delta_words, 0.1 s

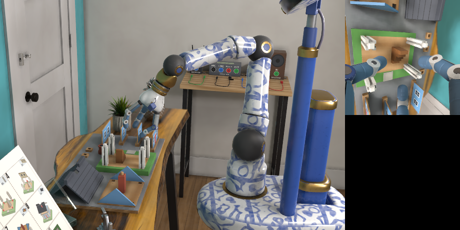R -110 588 1494, -51 86 -6, -75 -41 52, 54, tips 0 -35 147, 31 17 147, -30 18 147. Base. Camera 753, 1 34 94, 100 -3 0

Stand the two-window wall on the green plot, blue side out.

R left 28 up 5 away 42 tipaway 1 ccw 4 tipright 5 open 1t500499500i500501500m500500500 B500500500
